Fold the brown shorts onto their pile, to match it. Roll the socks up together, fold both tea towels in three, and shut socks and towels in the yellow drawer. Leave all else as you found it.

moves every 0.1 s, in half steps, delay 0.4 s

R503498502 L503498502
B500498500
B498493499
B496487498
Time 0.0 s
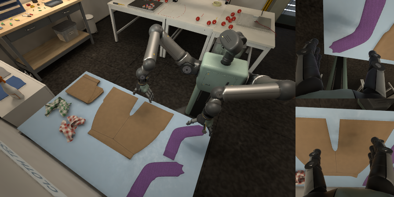C552 R490710417500600500593499462126t500425645i523574647m500574647r477574647e514620487 L584708351500600500407500537126t500576645i523426647m500426647r477426647e658621359

B494480498
B493473497
B491467497
B490462496
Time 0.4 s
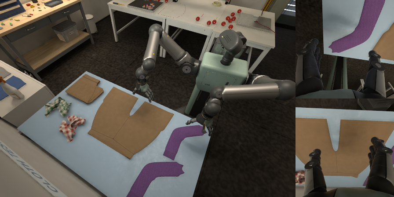C552 R488710419500600500592500462126t500425645i523574647m500574647r477574647e512621490 L582708353500600500407500537126t500576645i523426647m500426647r477426647e655621361

B488456495
R502498501 B487451494
B486447494
B485444494
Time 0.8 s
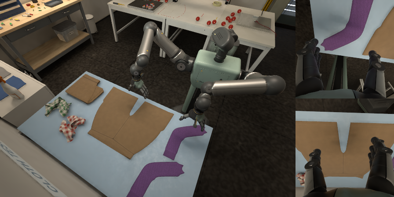C552 R476710430501600500592499461126t500425645i523574647m500574647r477574647e501621500 L570708362500600500408500538126t500576645i523426647m500426647r477426647e643621369

B484441493
B483438493
B482436493
B482434493
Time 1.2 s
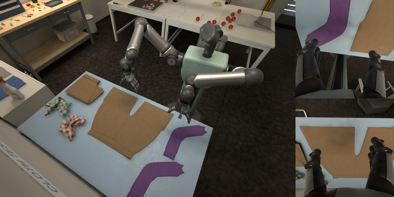C552 R454711450501600500591499459126t500425645i523574647m500574647r477574647e482621516 L546708381500600500408500540126t500576645i523426647m500426647r477426647e623621384

B482434492
B482434493
B483436493
B483437493
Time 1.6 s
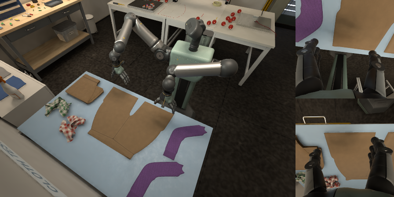C552 R431710472501600500590499457126t500425645i523574647m500574647r477574647e461621538 L521708401500600500409500542126t500576645i523426647m500426647r477426647e598621402

B483439493
B484442493
B485446494
B486449494
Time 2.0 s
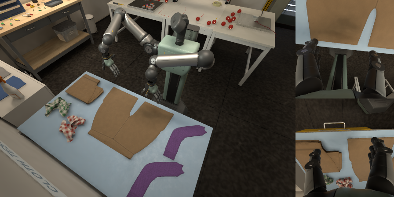C552 R408710494501600500589499455126t500425645i523574647m500574647r477574647e440620559 L497708421500600500410500544126t500576645i523426647m500426647r477426647e574621421

B487454495
B489459495
B491464496
B492471497
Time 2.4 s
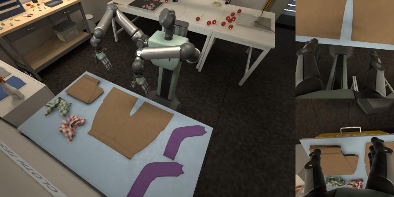C552 R391710511501600500589499454126t500425645i523574647m500574647r477574647e422620579 L479708437500600500411500546126t500576645i523426647m500426647r477426647e554621437

B494477498
B496483498
B497490499
L503500499
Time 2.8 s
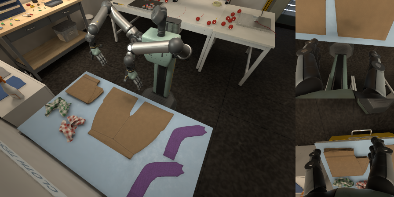C552 R378711525501600500588499452126t500425645i523574647m500574647r477574647e410620591 L465708450500600500412500547126t500576645i523426647m500426647r477426647e540621448

hold
hold
hold
hold
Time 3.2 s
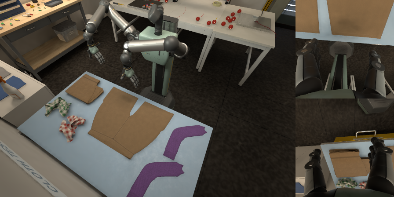C552 R375710528501600500588499452126t500425645i523574647m500574647r477574647e406620595 L462708453500600500412500547126t500576645i523426647m500426647r477426647e536621452

hold
hold
hold
hold
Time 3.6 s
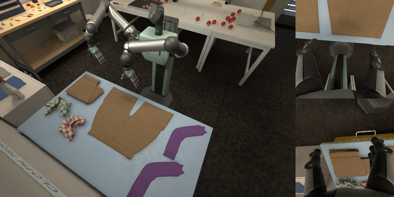C552 R375710528501600500588499452126t500425645i523574647m500574647r477574647e407621595 L462708452500600500412500547126t500576645i523426647m500426647r477426647e536622452

R502490501e498492496 L502490501e495494501
R502478501e498480496 L502478501e495482501
R503464502e498466496 L503466502e497468501
R503454502e499458497 L503456502e496460502
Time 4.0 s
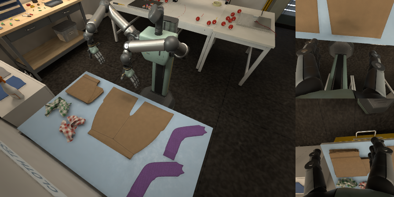C552 R375710528501600500588499452126t500425645i523574647m500574647r477574647e407621595 L462708452500600500412500547126t500576645i523426647m500426647r477426647e536622452

R503446502e502454497 L504446500e497454505
R503448499e500456496 L504448500e497456505
R503454499e499458495 L502456501e496460502
R503458502e498460496 L502458501e495462501
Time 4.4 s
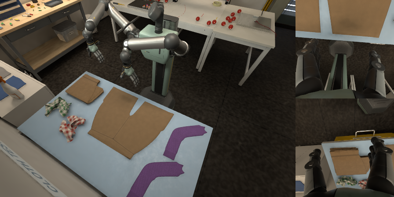C552 R375703528500600500588499452126t500425645i523574647m500574647r477574647e407614595 L462701452500600500412500547126t500576645i523426647m500426647r477426647e536615452

R503462502e498462496 L502462501e496464500
R503460502e498462496 L503460502e496462500
R503458502e498460496 L504460500e496462500
R502456501e498458496 L504456500e497460501
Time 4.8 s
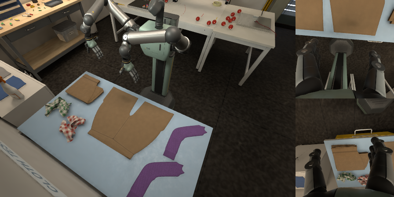C552 R375692528501600500588499452126t500425645i523574647m500574647r477574647e407604595 L462690452500600500412500547126t500576645i523426647m500426647r477426647e536605453

R503458499e498460496 L503458502e495460501
R504460500e496460495 L502460501e495462501
R503458502e498458496 L502458501e495460501
R503458502e498460496 L504458500e496460500
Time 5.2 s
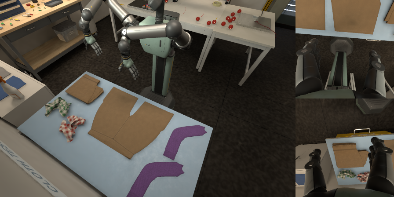C552 R375684528501600500588499452126t500425645i523574647m500574647r477574647e407595595 L462682452500600500412500547126t500576645i523426647m500426647r477426647e536596452

R503464502e495462497 L504466500e495464497
R503476499e493472496 L503478502e495474497
R503490499 L503492502
hold
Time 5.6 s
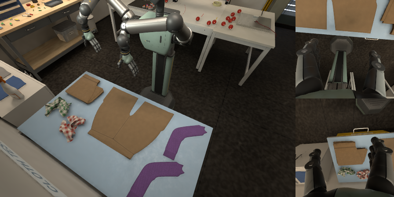C552 R375675528501600500588499452126t500425645i523574647m500574647r477574647e407587595 L462672452500600500412500547126t500576645i523426647m500426647r477426647e536587452

hold
hold
hold
hold
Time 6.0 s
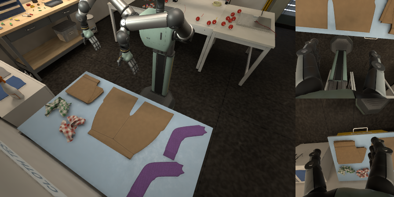C552 R375673528501600500588499452126t500425645i523574647m500574647r477574647e406583595 L462671452500600500412500547126t500576645i523426647m500426647r477426647e536584452

R501498503
R500502504498502499500
R496506507495504497500
R492510509491506495500
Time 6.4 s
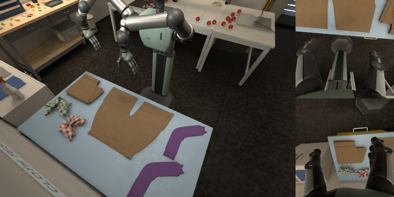C552 R375673528501600500588499452126t500425645i523574647m500574647r477574647e407583595 L462671453500600500412500547126t500576645i523426647m500426647r477426647e536584452

R491514511490508494500
R488520512489508491500
R488528512487508490500e480546525
R489536510487510487500e477558530
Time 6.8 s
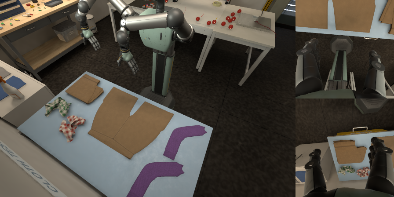C552 R373675530504600495586494449126t500425645i523574647m500574647r477574647e406586598 L462671452500600500412500547126t500576645i523426647m500426647r477426647e536584452

R490542505485510486500e475566529
R493550500483508485500e476570525
R500560493483506482500e474576520
R506566483483506482500e472584511
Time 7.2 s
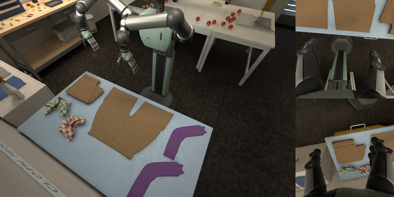C552 R370682531512598485581482445126t500425645i523574647m500574647r477574647e402596605 L462671452500600500412500547126t500576645i523426647m500426647r477426647e536584452

R512572472484504481500e470592503
R520576459484500481500e468596490
R530578446484496481500e468600479
R540578433484492481500e469600463
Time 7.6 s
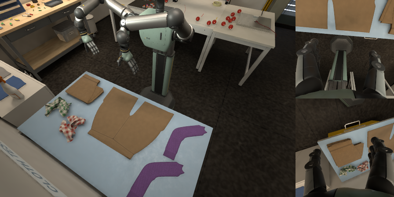C552 R370694529522594473576466444126t500425645i523574647m500574647r477574647e397612610 L462671453500600500412500547126t500576645i523426647m500426647r477426647e536584452

R547576421487488483500
R556570410489484484500
R564564405489482487500e475576422
R569554401492480490500e477556409
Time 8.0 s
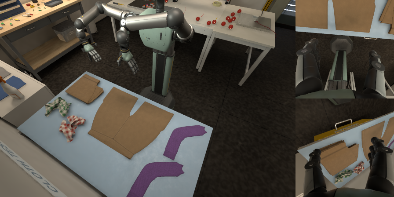C552 R376711518537585463570448451126t500425645i523574647m500574647r477574647e390633606 L462671453500600500412500547126t500576645i523426647m500426647r477426647e536584452

R573544394493474496500e479546392
R576538397496472500500e486536387
R571528401497472505500e491524383
R566520406497470510500e497506381
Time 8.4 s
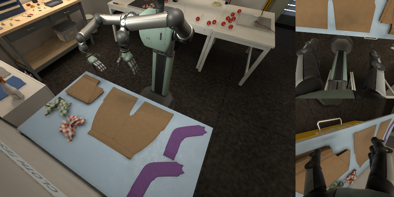C552 R391727494553577464570437467126t500425645i523574647m500574647r477574647e385649589 L462671452500600500412500547126t500576645i523426647m500426647r477426647e536584452

R557514413497468512500e504490381
R547506421499468518500t500498499e511480385
R536502428500468523500e517468386
R524498437501470526500t500497499e522458394
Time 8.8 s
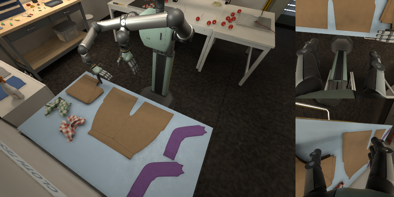C552 R404733475557578473577438483126t500426646i523574647m500574647r477574647e383654564 L462671452500600500412500547126t500576645i523426647m500426647r477426647e536584452

R510492445501470529500e528452403
R496486456502472532500e531448414
R483482462501474533500t500500499e530446423
R474478466501476533500t500501500e536448433
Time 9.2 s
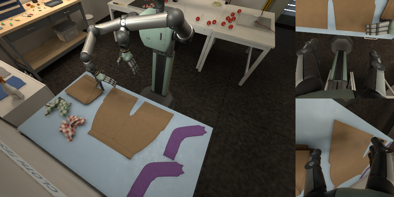C552 R412734459549586486587451503126t500425645i523574647m500574647r477574647e386648540 L462671452500600500412500547126t500576645i523426647m500426647r477426647e536584452

R469474470504478533500e536450436
R466470475502482532500e535450449
R464466478501484529500e532456459
R465468484502486524500e532464463
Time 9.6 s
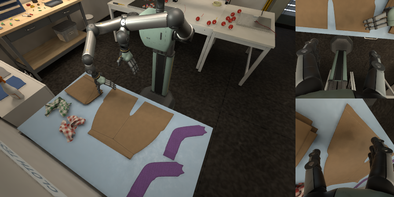C552 R408731450529595495594472521126t500424645i523574647m500574647r477574647e392636524 L462671452500600500412500547126t500576645i523426647m500426647r477426647e536584452

R472470485502490520500
R478476489501492517500
R485482493500494512500
R492488498500498507500
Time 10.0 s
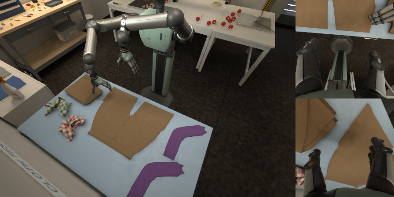C552 R399724445508600499594493534126t500424645i523574647m500574647r477574647e399626516 L462671452500600500412500547126t500576645i523426647m500426647r477426647e536584452

hold
hold
hold
hold
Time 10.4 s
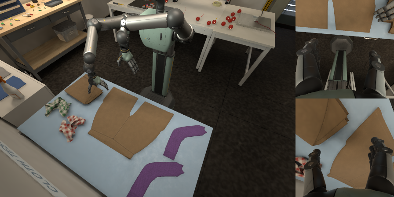C552 R395721443500600500593500537126t500424645i523574647m500574647r477574647e401623513 L462671452500600500412500547126t500576645i523426647m500426647r477426647e536584452

hold
R508496502
hold
hold
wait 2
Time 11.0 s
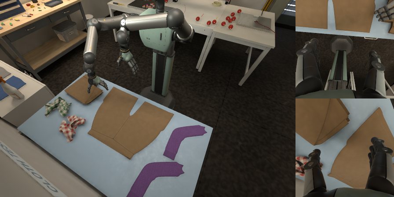C552 R396721443500600500593500537126t500424645i523574647m500574647r477574647e401623513 L462671452500600500412500547126t500576645i523426647m500426647r477426647e536584452

L503500502500498500500
L503500502500496500500
L502504504500492500500
L504506505498488499500
L504508505498486499500
L503510507500482500500e494504499
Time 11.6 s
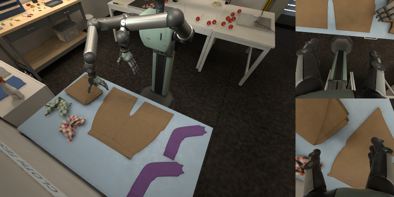C552 R396721443500600500593500537126t500424645i523574647m500574647r477574647e401622513 L462671453500600500411500546126t500576645i523426647m500426647r477426647e536584452

L504512509500478500500e491504499
L504514509498476499500e489506498
L504516512498472499500e489510498
L504518512498468499500e489510498
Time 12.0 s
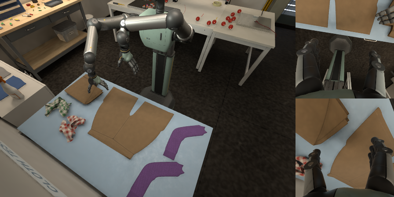C552 R396721443500600500593500537126t500424645i523574647m500574647r477574647e401622513 L462673453501600500407501536126t500576645i523426647m500426647r477426647e535585452

L504520512497466498500e487512499
L505522515497464498500e487512499
L504522516497462501500e488512497
L504522516497458501500e488512497
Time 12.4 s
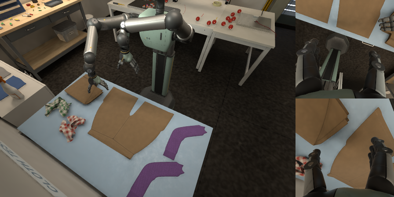C552 R396721443500600500593500537126t500424645i523574647m500574647r477574647e401622513 L462676455502600499402502518126t500576645i523426647m500426647r477426647e534586451

L506524518497456501500e488514497
L508526519496454500500e485516498
L506528520496452500500e485516498
L505528522497448501500e485516498
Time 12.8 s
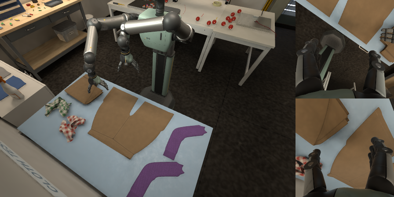C552 R396721443500600500593500537126t500424645i523574647m500574647r477574647e401622513 L462681458503600497401503490126t500576645i523426647m500426647r477426647e531588451

L507528523497446501500e485518498
L509528524495446501500e485518498
L509528524495446501500e485518498
L509528524496444502500e485518498
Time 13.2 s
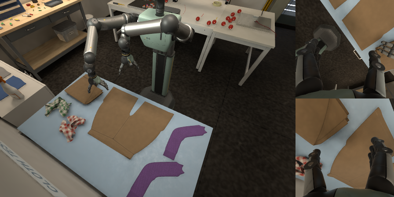C552 R396721443500600500593500537126t500424645i523574647m500574647r477574647e401622513 L463688463505600496413502451126t500576645i523426647m500426647r477426647e529591451

L508530526496442502500e487516499
L510528527496442502500e485520498
L510528530496442502500e485520498
L510528530495442504500e487518499
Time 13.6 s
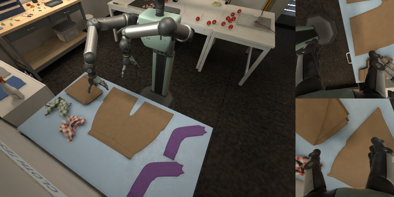C552 R396721443500600500593500537126t500424645i523574647m500574647r477574647e401622513 L464694467505600495436499423126t500576645i523426647m500426647r477426647e526595450

L510528530497442505500e487518499
L510526530497442505500e487520499
L510524530498442503500e487520499
L512524531498444503500e487520499
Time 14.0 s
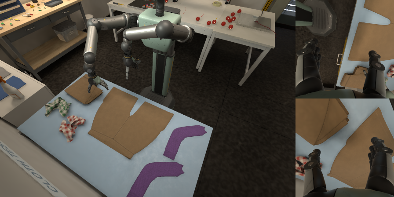C552 R396721443500600500593500537126t500424645i523574647m500574647r477574647e401622513 L465701473506600494475496403126t500576645i523426647m500426647r477426647e522599450

L512522531497444505500e488518500
L512522531497444505500e488518500
L512520531500444504500e487520502
L511520532500446504500e489520498
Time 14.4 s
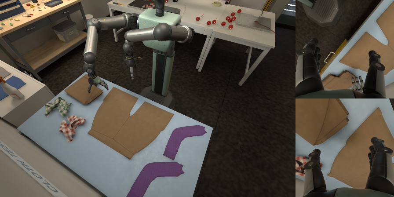C552 R396721443500600500593500537126t500424645i523574647m500574647r477574647e401622513 L467707480505600494524493403126t500576645i523426647m500426647r477426647e520602450

L512518531500448504500e490518501
L513516529500450504500e493512500
L513516529501452503500e490516501
L511516528501454503500e491518499
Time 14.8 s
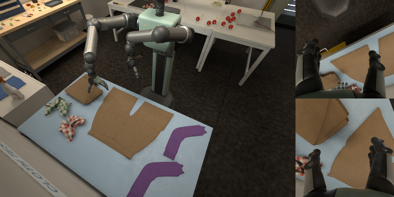C552 R396721443500600500593500537126t500424645i523574647m500574647r477574647e401622513 L469712487504600495562494422126t500576645i523426647m500426647r477426647e517606450

L510514527501456503500e491518499
L511512525501458503500e494514499
L512510523501460503500e496510500
L512510523501464503500e496510500
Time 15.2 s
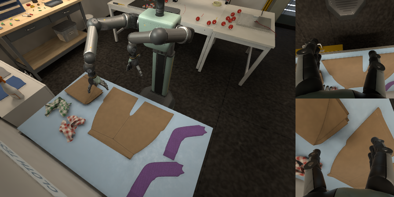C552 R396721443500600500593500537126t500424645i523574647m500574647r477574647e401622513 L471716492503600496584495445126t500576645i523426647m500426647r477426647e515609451

L511508521501466503500e497512498
L509508520501470503500e497510498
L509506517501472503500e497510498
L508506514502476501500e498506499
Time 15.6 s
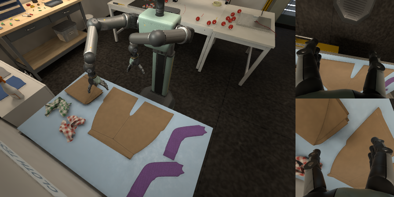C552 R396721443500600500593500537126t500424645i523574647m500574647r477574647e401622513 L473719498502600498597498477126t500576645i523426647m500426647r477426647e513612451

L508506514502480501500
L507504511502482501500
L505502510502486501500
L505500508502490501500
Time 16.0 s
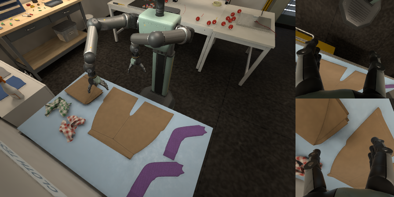C552 R396721443500600500593500537126t500424645i523574647m500574647r477574647e401622513 L474720501501600499600499497126t500576645i523426647m500426647r477426647e512614452

L506500506499492502500
hold
hold
L502498501
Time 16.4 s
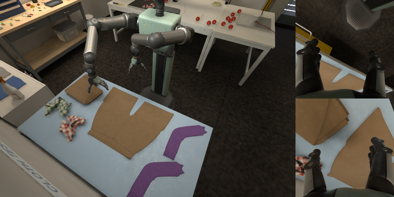C552 R396721443500600500593500537126t500424645i523574647m500574647r477574647e401622513 L475721504500600500600500510126t500576645i523426647m500426647r477426647e512615451

hold
hold
L503498502
hold
hold
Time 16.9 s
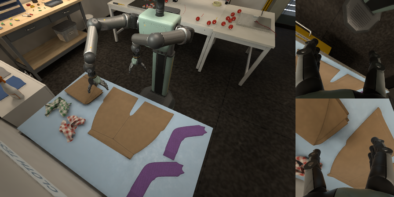C552 R396721443500600500593500537126t500424645i523574647m500574647r477574647e401622513 L475721504500600500599500511126t500576645i523426647m500426647r477426647e511615452

L504498500
B501498502
B503491509
B506482518
B510473527
L496500502501500498500 B513465535
B516458542
B519453549
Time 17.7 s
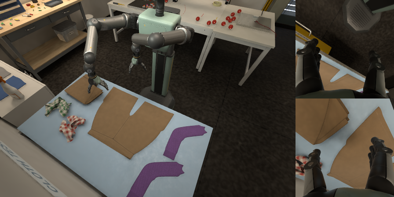C552 R396721440500600500592500539126t500424645i523574647m500574647r477574647e399622511 L473721503499600500599501514126t500576645i523426647m500426647r477426647e511615452

B522447555
B523443559
B525440563
B525439564
